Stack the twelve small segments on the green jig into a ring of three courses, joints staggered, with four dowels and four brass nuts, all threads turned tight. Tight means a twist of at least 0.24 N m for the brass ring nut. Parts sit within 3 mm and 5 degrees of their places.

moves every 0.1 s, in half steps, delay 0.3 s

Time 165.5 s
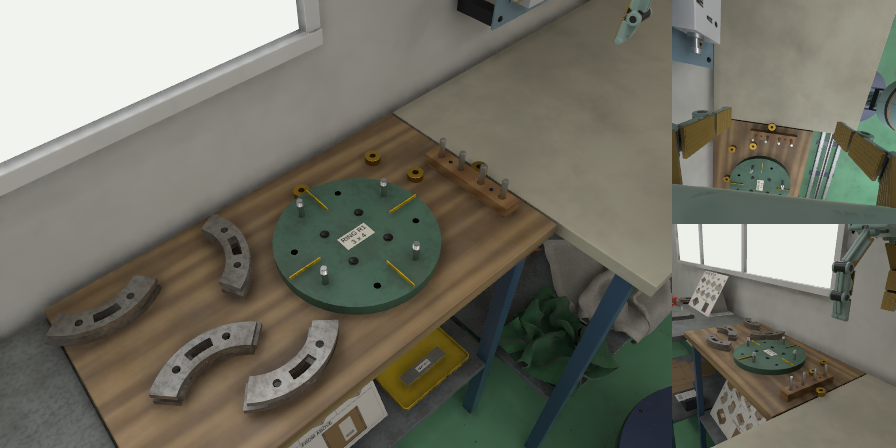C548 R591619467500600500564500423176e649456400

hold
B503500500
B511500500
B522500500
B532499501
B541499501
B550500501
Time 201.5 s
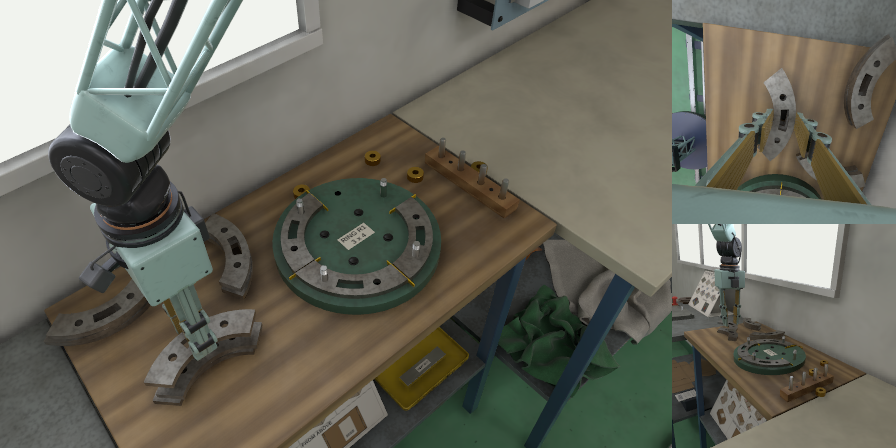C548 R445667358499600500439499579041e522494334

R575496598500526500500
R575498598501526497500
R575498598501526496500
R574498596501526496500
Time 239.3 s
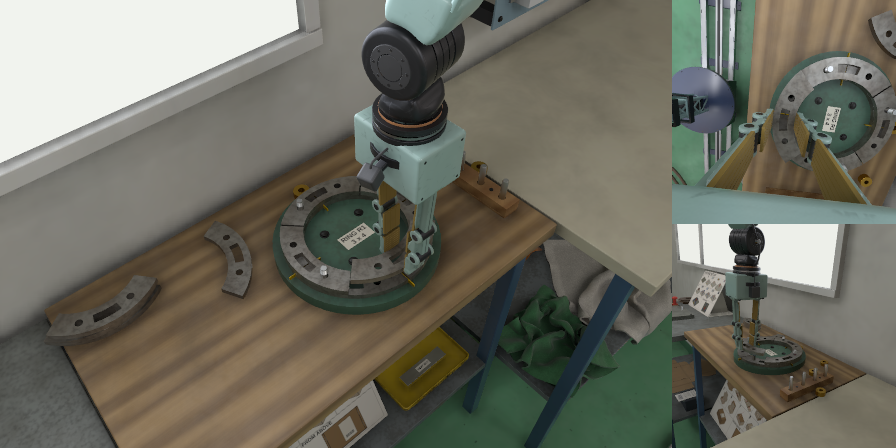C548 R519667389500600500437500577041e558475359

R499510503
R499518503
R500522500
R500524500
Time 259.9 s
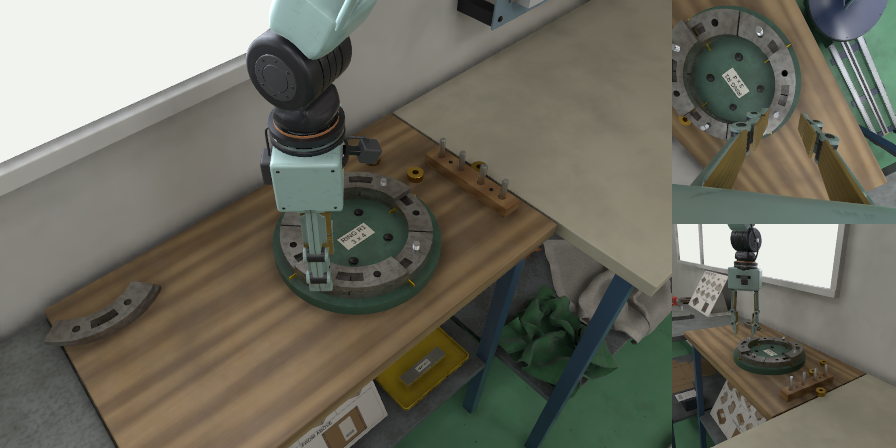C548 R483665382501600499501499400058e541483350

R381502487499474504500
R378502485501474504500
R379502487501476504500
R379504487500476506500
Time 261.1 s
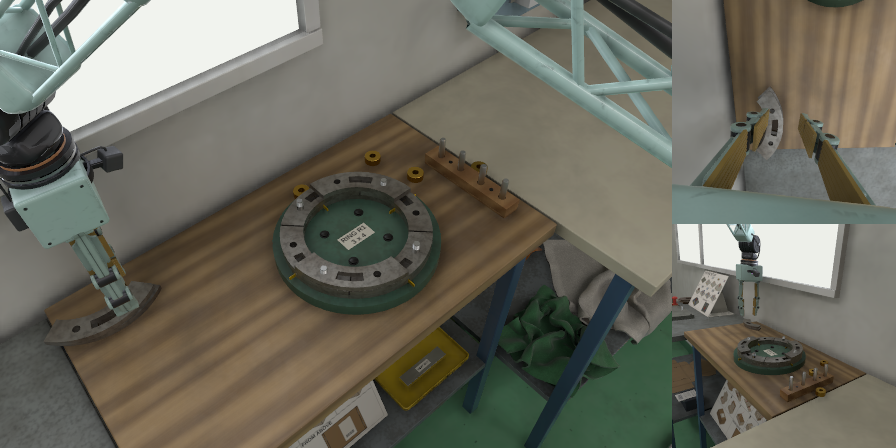C548 R409667374503600500554498416058e503523341

R496530501
R500518500
R501510502
hold
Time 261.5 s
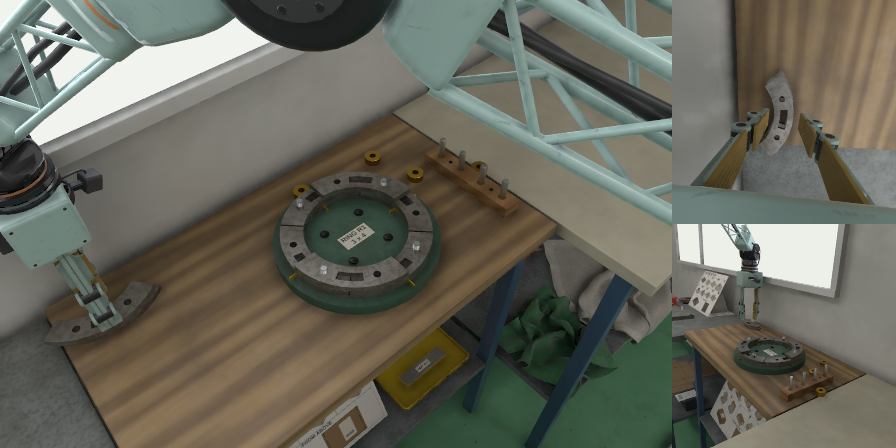C548 R404675373502600500557499418058e499531341

hold
hold
R496506495
R491512492
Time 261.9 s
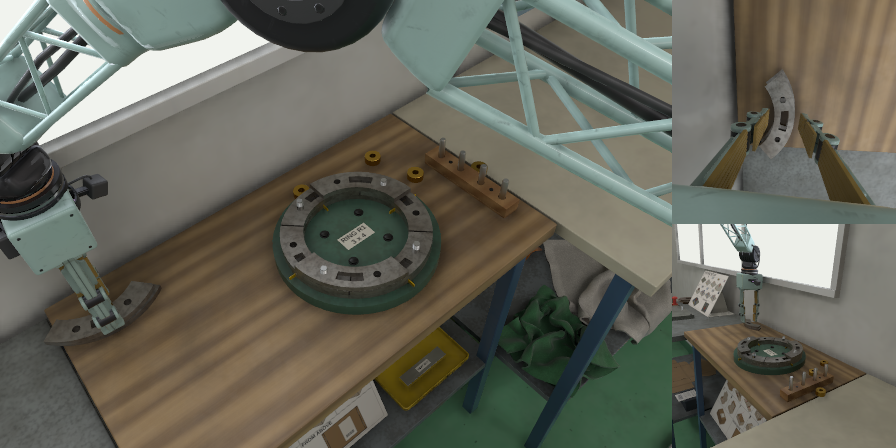C548 R404677374500600500557500418058e499531341

R492518494
R495518497
R497514499
R500510500
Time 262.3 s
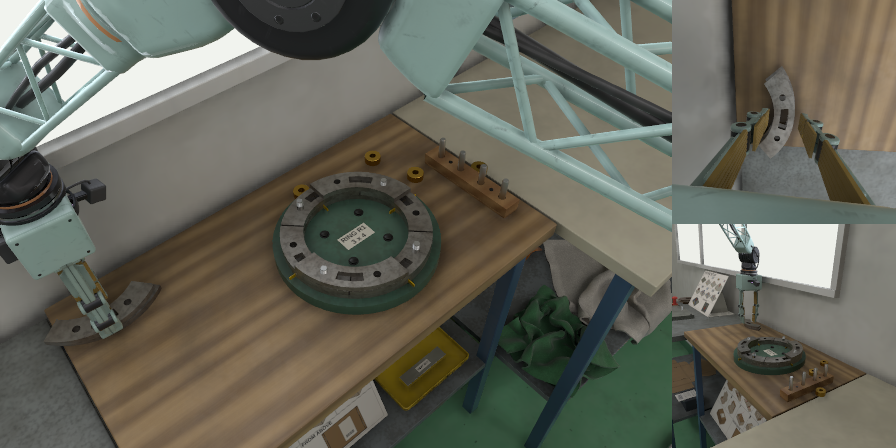C548 R402679372501600500557500418058e498533341

hold
hold
hold
R500500500500498500460
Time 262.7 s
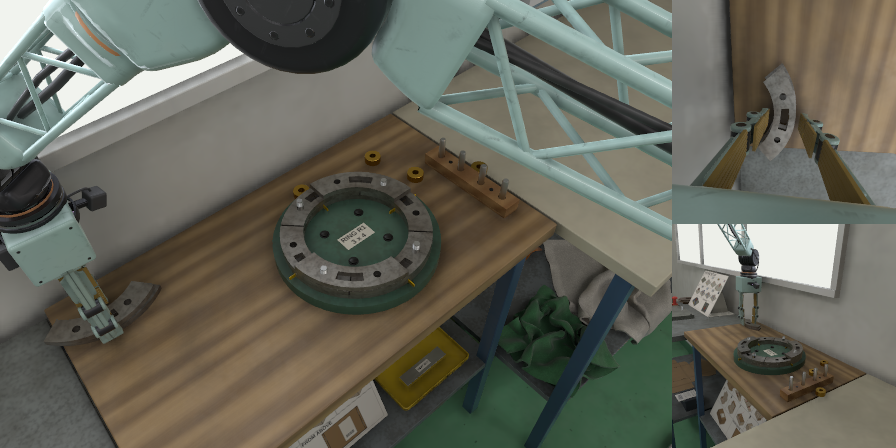C548 R402681372500600500557500418058e497534341

R500500500500498500460
R500500500500500500460
R500500500500500500460
R500500500500500500460
R500500500500500500490
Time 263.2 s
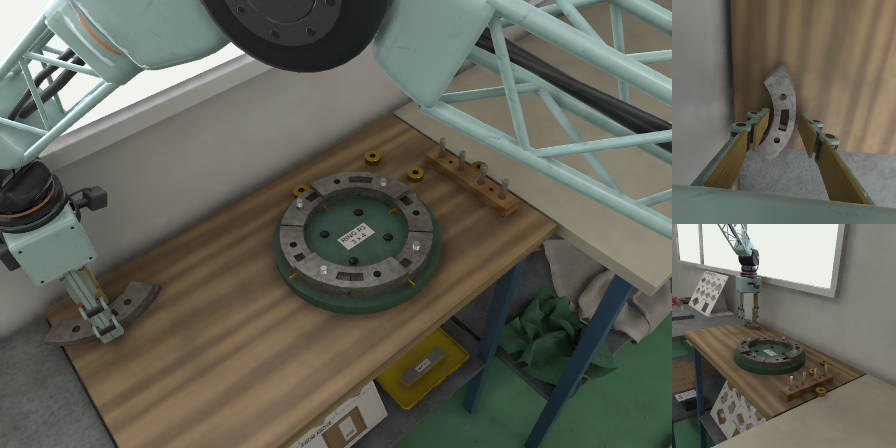C548 R402681372500600500557500418049e497534341

R500500500500500500490
R500500500500500500490
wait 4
R499488498
R500472500
R501442502501502502500
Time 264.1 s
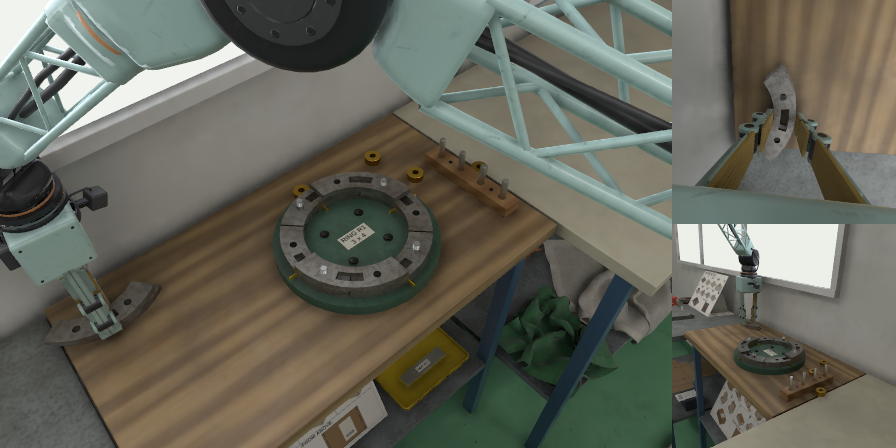C548 R402681372500600500557500418041e497534341

R506422505501508502500
R523426512500522500500
R541452523499536498500
R564478537497554499500
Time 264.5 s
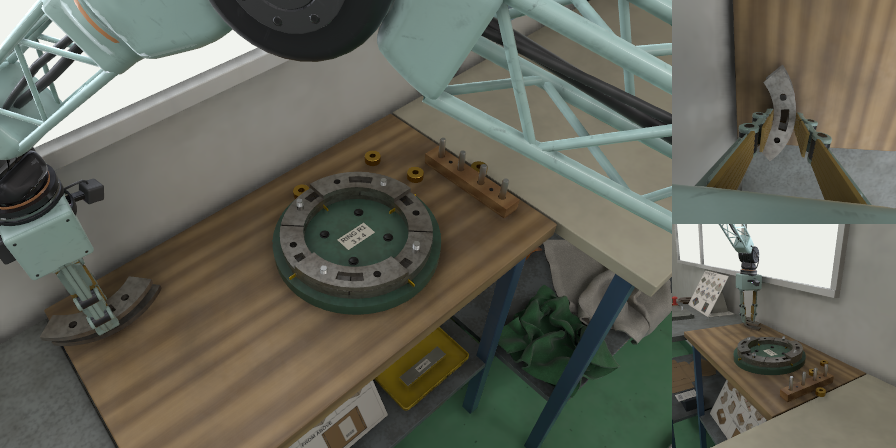C548 R402673373499600500556501417041e501527340

R579490545497570499500
R589496550499578498500
R591496551499580496500
R594494553499582496500
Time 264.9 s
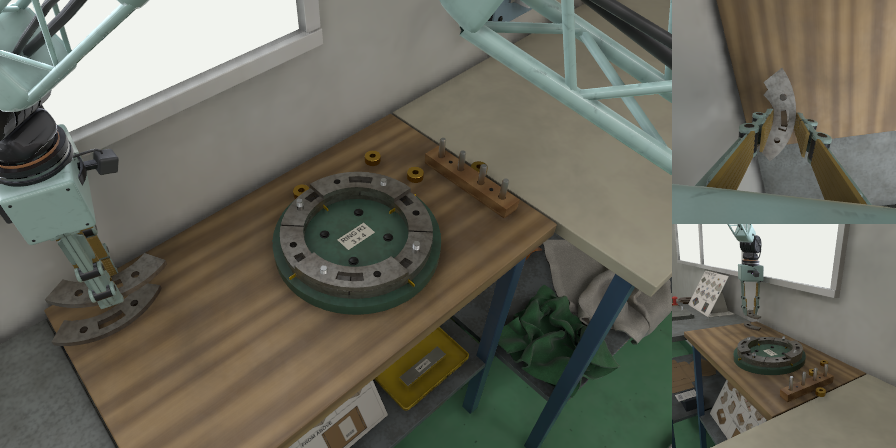C548 R413665379499600500526500403041e509516344

R592496553499582496500
R593496551501580496500
R591496551501580496500
R591496551499580496500
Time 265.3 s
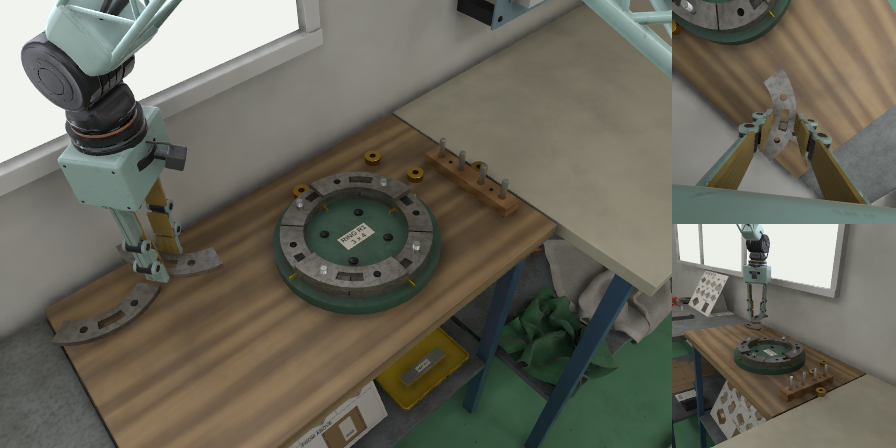C548 R433665390498600499464499407041e519506352

R592496553499580496500
R591498551499580496500
R586498549501576496500
R573498540501564496500
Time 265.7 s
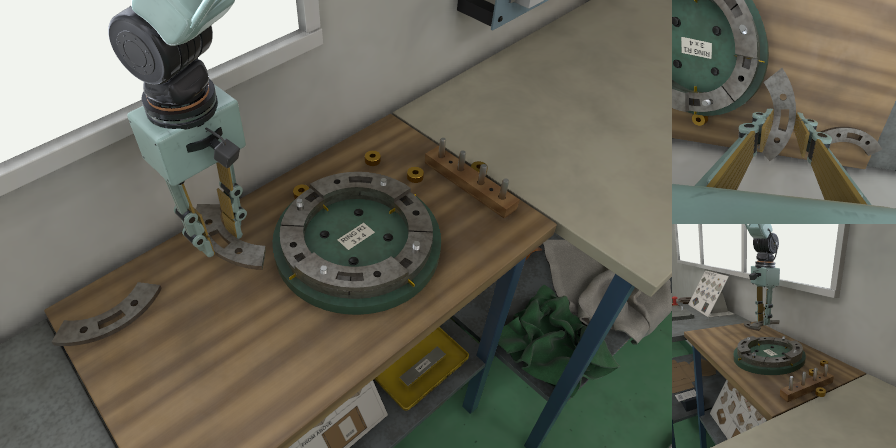C548 R453665401498600499416498445041e530498359

R558498530499550496500
R538502522501536496500
R523508514501522496500
R511510507501510497500
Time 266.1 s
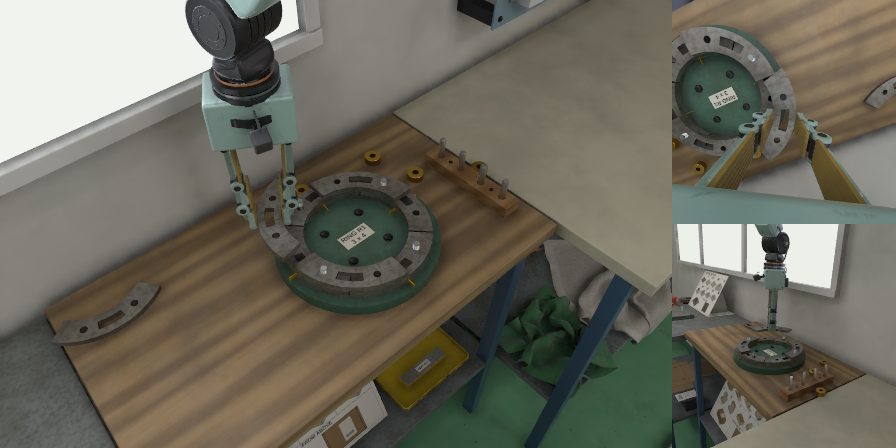C548 R470665411498600499400498495041e538494366

R503506503
R501500502
hold
R500498500500502500500
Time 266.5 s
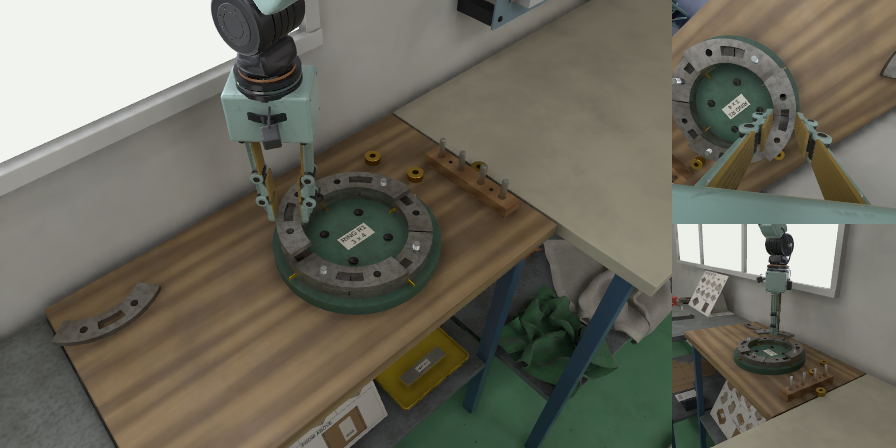C548 R475667413500600499401500510041e539494367

hold
hold
R502504499500498500500
R501510497
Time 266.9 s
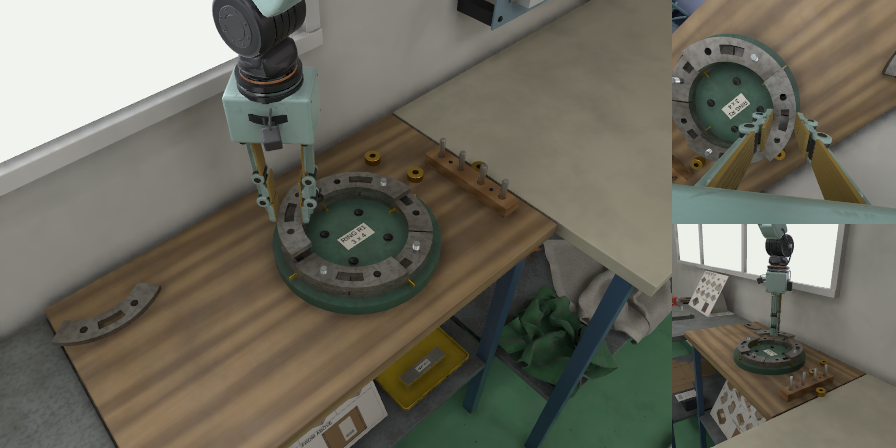C548 R475667413500600500401500511041e539494367

R501520497
R500522500
R500518500
R500508500
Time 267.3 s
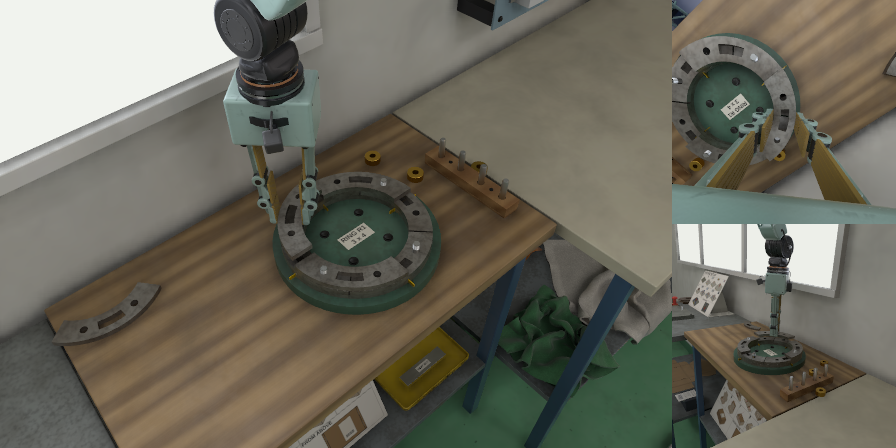C548 R475669413499600500401499510041e538496368

R500500500
hold
hold
R500502500500500500517
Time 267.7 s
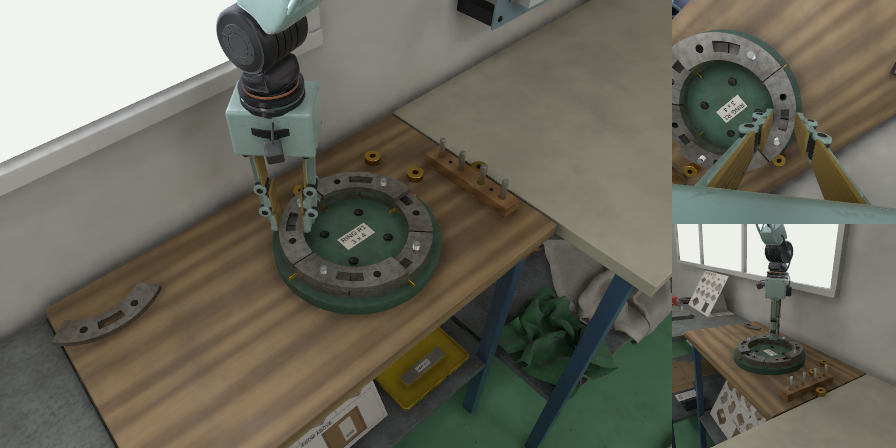C548 R475673413500600500401500510041e537498369

hold
hold
hold
R500498500
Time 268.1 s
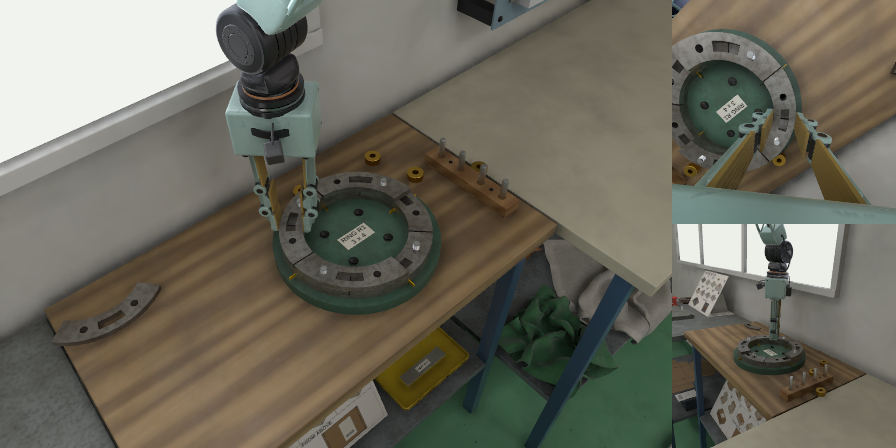C548 R475673413500600500401500510046e536498369

R500486500
R497474497
R484464490500504500500
R465466482500512500500
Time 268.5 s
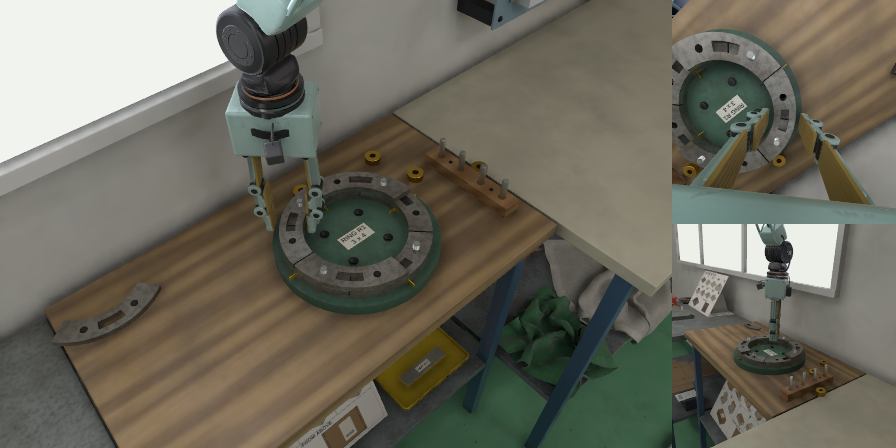C548 R475673413500600499401500510058e537497369

R439478465500522500500
R416492451500528500500
R401502445499532498500
R394502441500536500500
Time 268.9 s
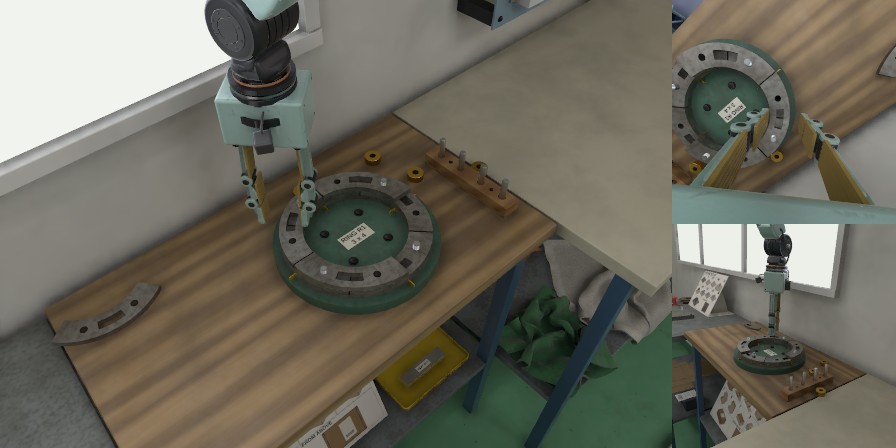C548 R470665410499600500401499517058e536495364

R391502440501536502500
R391500438501536502500
R389502440499536504500
R391502440499536504500
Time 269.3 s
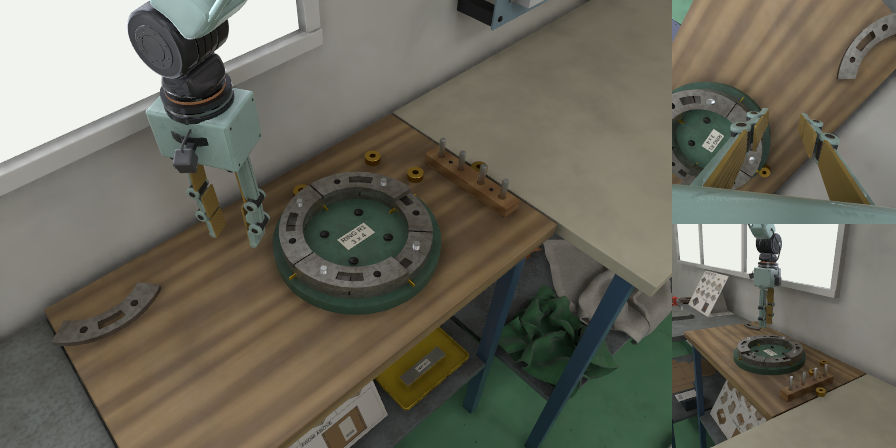C548 R448665398501600500409501541058e523503355

R394502441499536504500
R394504441499534504500
R401510445499532504500
R414518453501528504500
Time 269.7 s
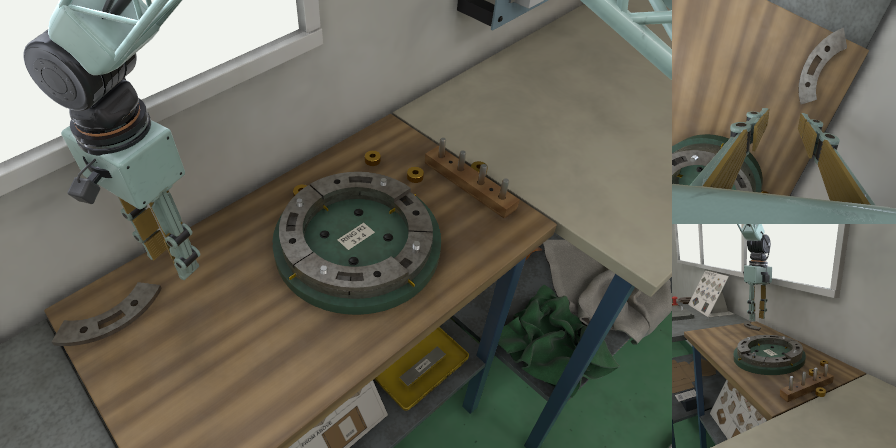C548 R425665385502600500424501565058e511514347

R440540468499520504500
R465556482500510506500
R488554495500504506500
R497540499
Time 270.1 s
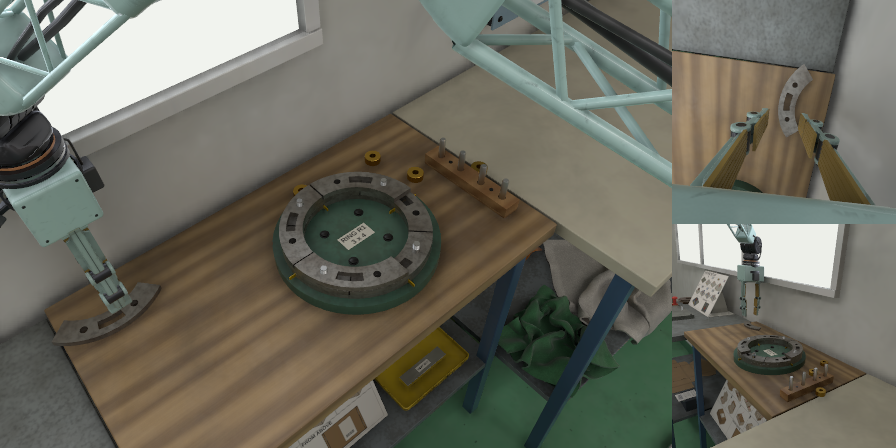C548 R405668374502600500441501580058e500528340

R501524502
R501514502
hold
hold
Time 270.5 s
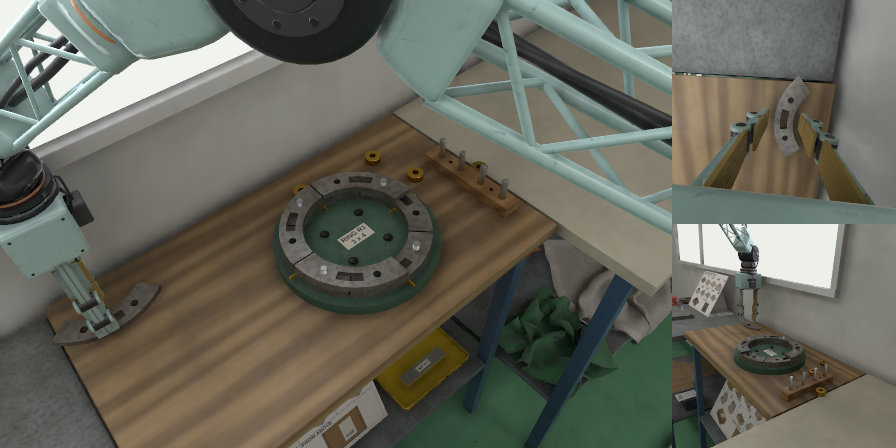C548 R402678372501600500443500582058e498533340

hold
R503506503
R508512506
R509518508
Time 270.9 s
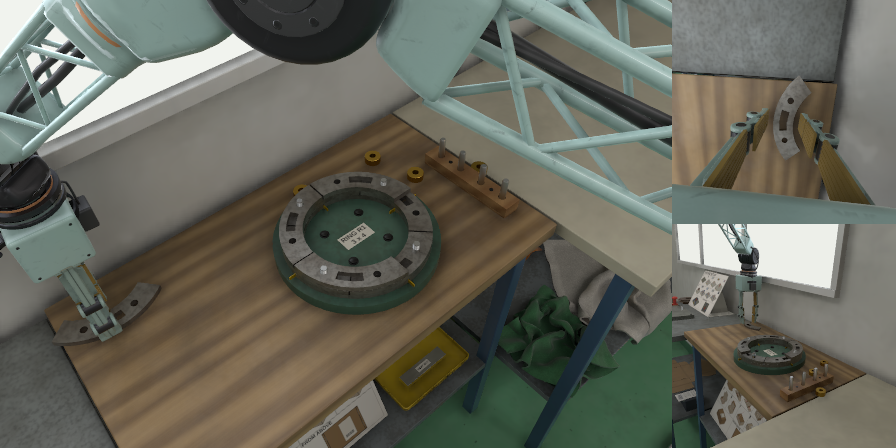C548 R402679372500600500443500582058e498532341

R506518505
R503516501
hold
R500504500
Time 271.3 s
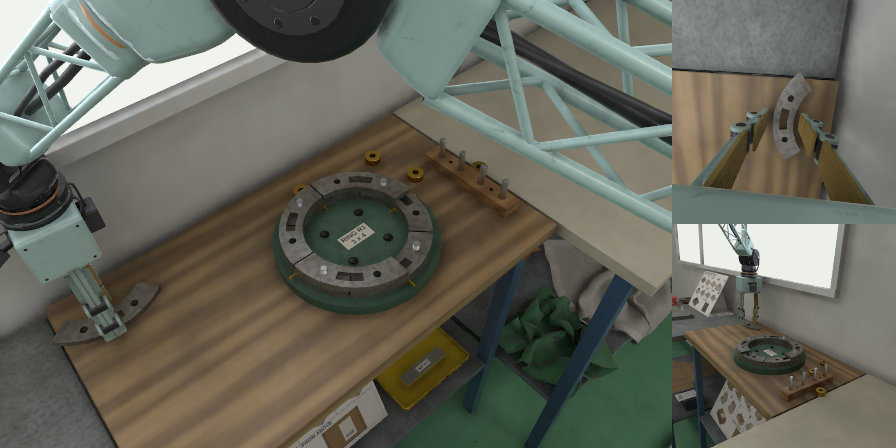C548 R404682374500600500443500582058e498533342

hold
hold
hold
R500500500500500500460
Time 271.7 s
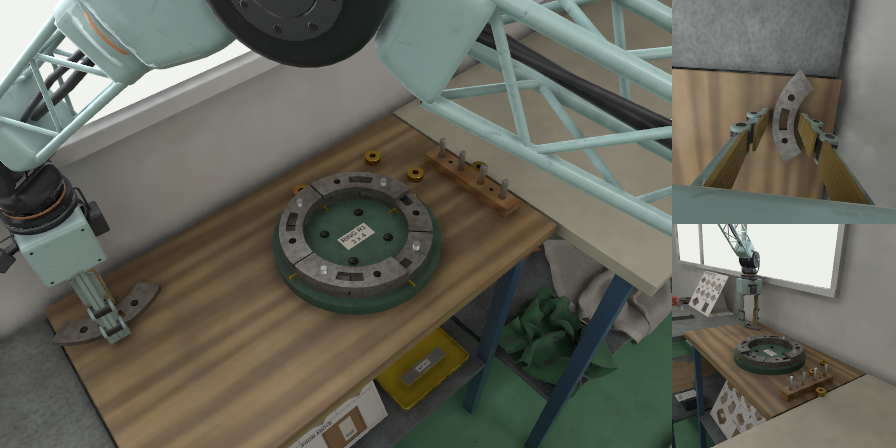C548 R404683374500600500443500582058e498534342

R500500500500500500460
R500500500500500500460
R500500500500500500460
R500500500500500500490
R500500500499500498490
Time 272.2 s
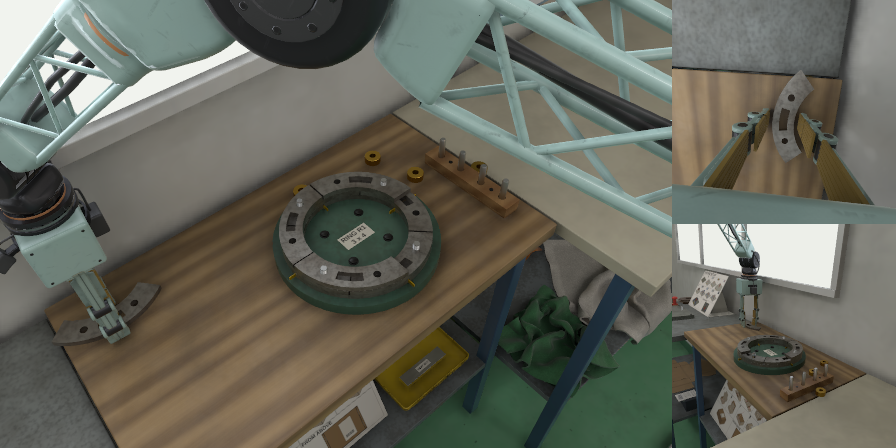C548 R404683374500600500443500582042e498534342

R500500500499500498490
R500500500500500500500
hold
hold
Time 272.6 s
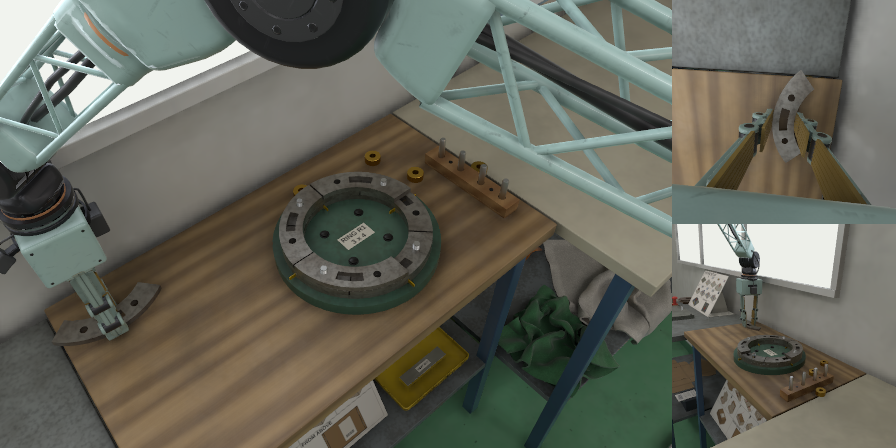C548 R404683374500600500443500582041e498534342

hold
hold
hold
R500486500
R500468500
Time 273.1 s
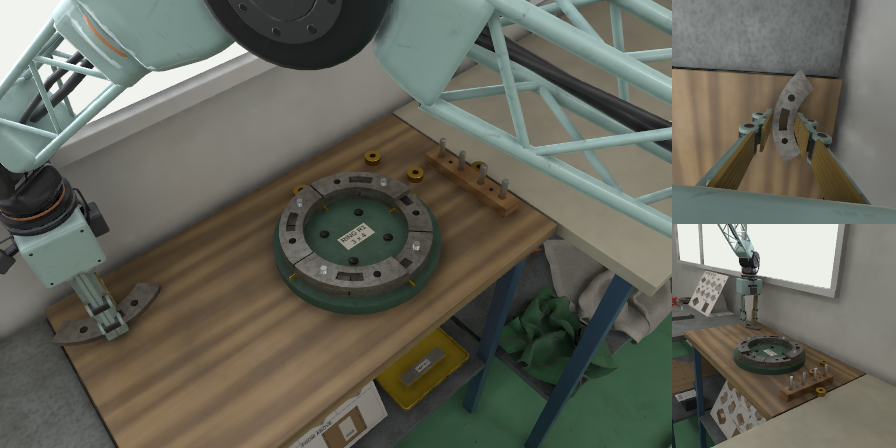C548 R404683374500600500443500582041e498534342

R503438501
R507416502500498500500
R527420506500494500500
R550440514499490498500
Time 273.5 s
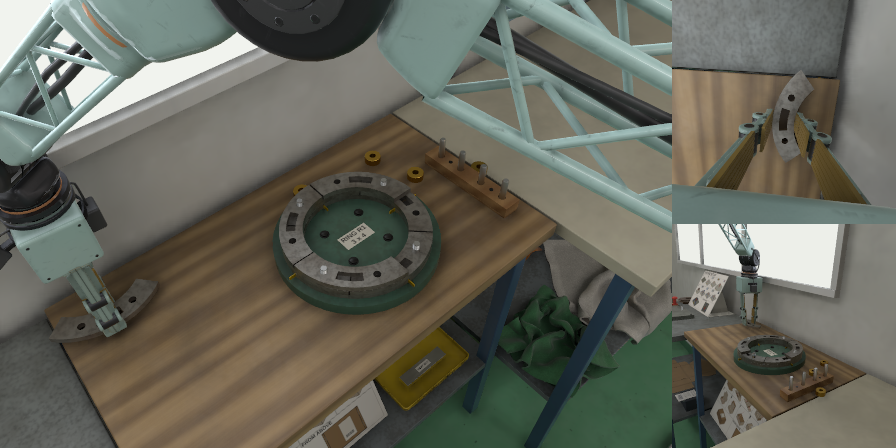C548 R404678374500600500443500582041e499530341

R582470523499484498500
R606486530499480498500
R619496534499478498500
R623494533499478496500
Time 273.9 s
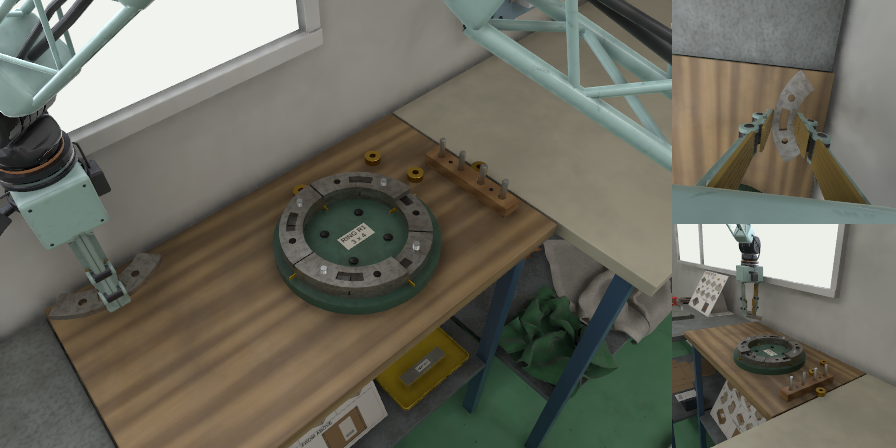C548 R414665376499600500437499577041e508515342

R623494533498476494500
R624496535500476494500
R622498535500476494500
R621496534500476494500
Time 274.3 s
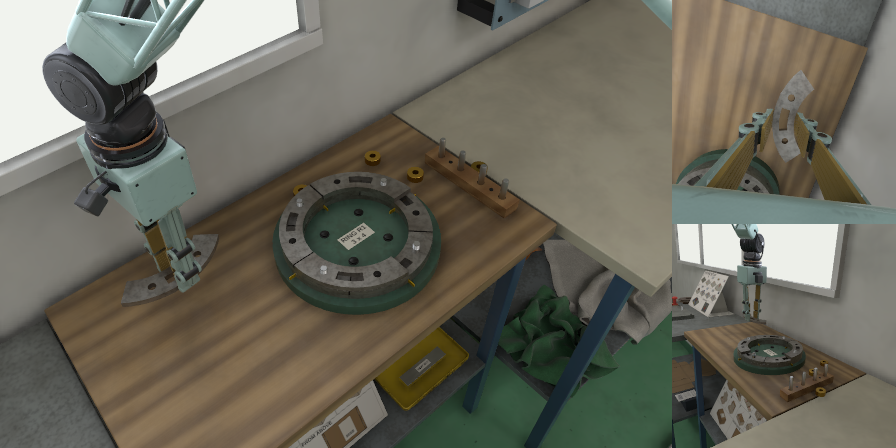C548 R441665384497600500424498565041e522500348

R623496533500476494500
R624496535500476494500
R622496535501476496500
R623498533501478496500
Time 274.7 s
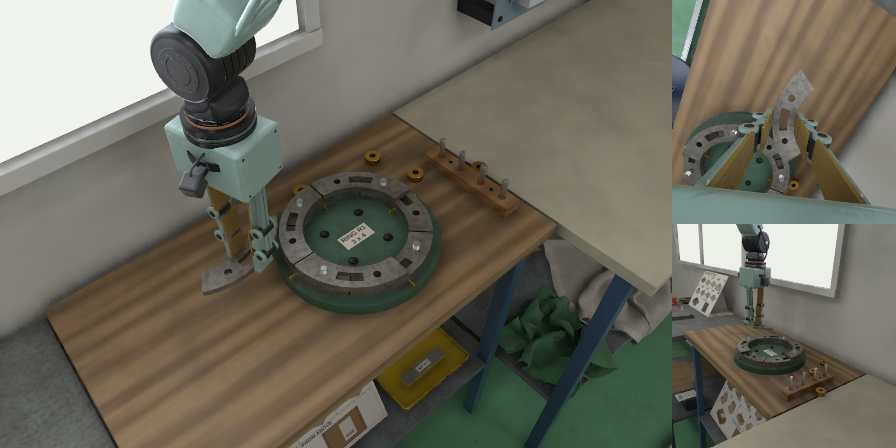C548 R467665391498600500413498550041e535489353

R623498533501478496500
R624498535500476494500
R622496535498476494500
R618498535499478496500
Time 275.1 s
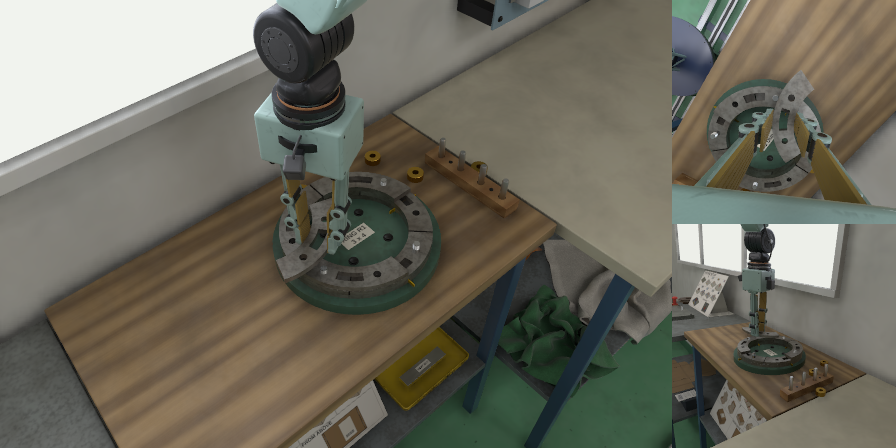C548 R494665398497600500406497534041e549481360

R603498529501480496500
R587500523501482496500
R560504517500488494500
R538508513501494496500
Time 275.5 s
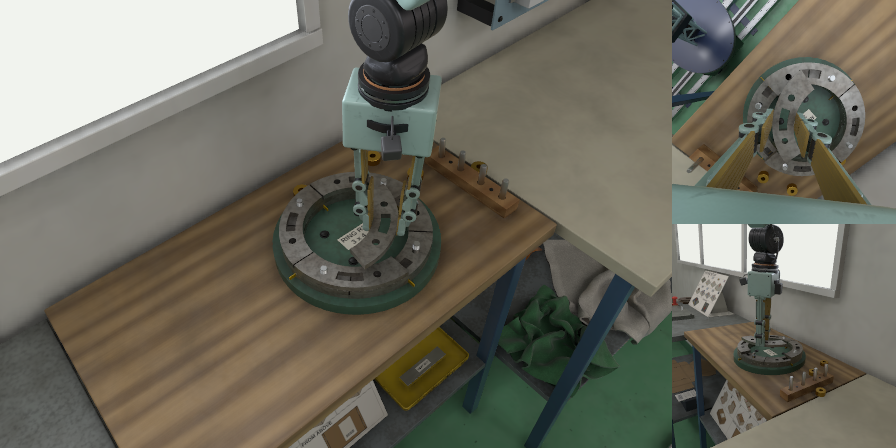C548 R519665405497600499401497517041e562476367

R519510507501496496500
R507506502
R500502500
hold
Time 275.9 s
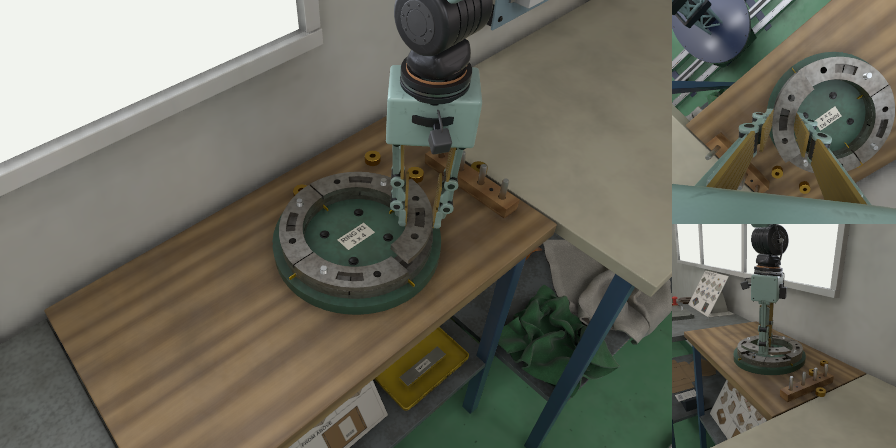C548 R529667408499600499401499510041e566476370

hold
hold
R499504503
R499512503
R498520501
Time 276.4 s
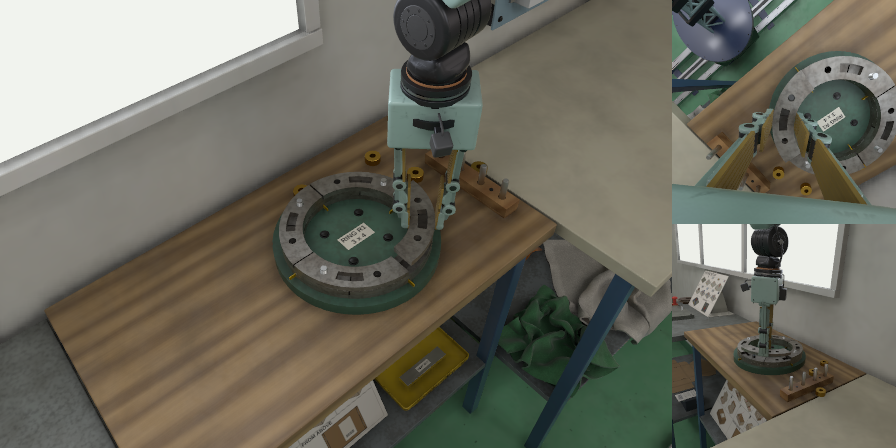C548 R529667408500600500401500510041e565477371

R500522500
R500516500
R500508500
hold
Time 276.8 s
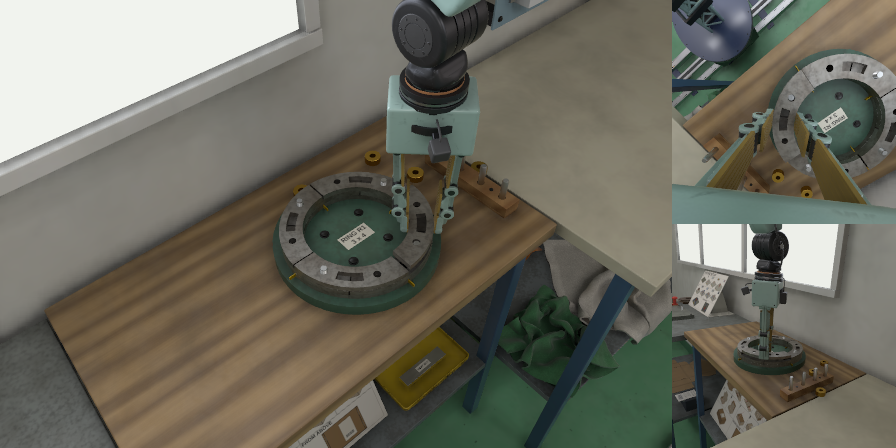C548 R529672408500600499401500510041e563480373

hold
R500498500
hold
R500502500500500500511
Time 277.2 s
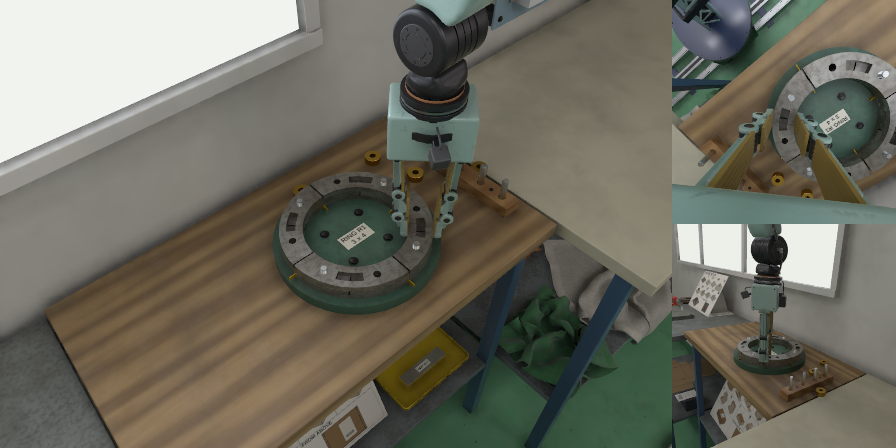C548 R529673408500600500401500510041e562480374

hold
hold
hold
R500498500
R500486500
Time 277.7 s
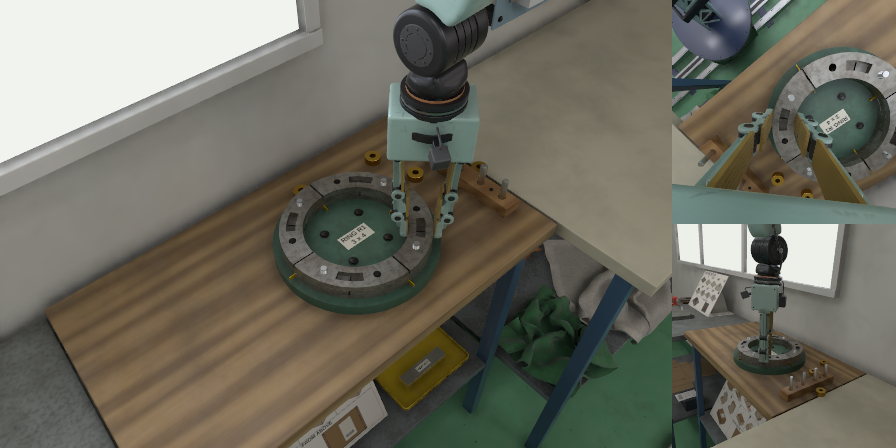C548 R529673408500600500401500510052e562480374

R503472501
R512458511
R525456526
R549470550
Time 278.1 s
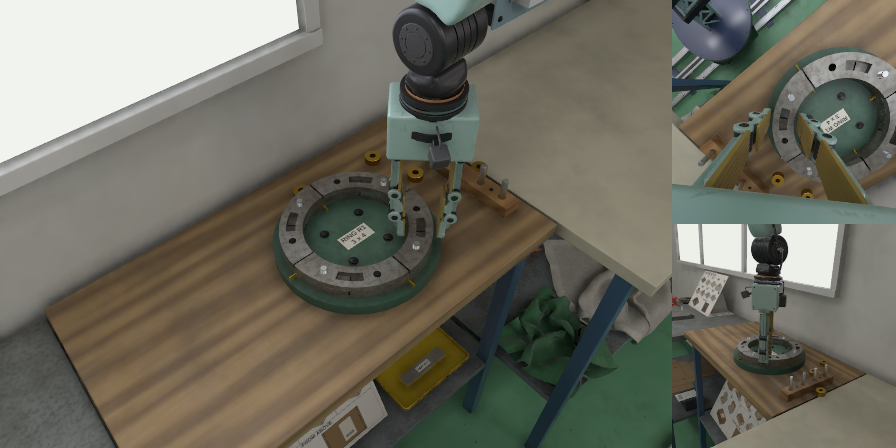C548 R529671408500600500401500510052e564478372

R568490571
R584500587
R586502588
R579500580
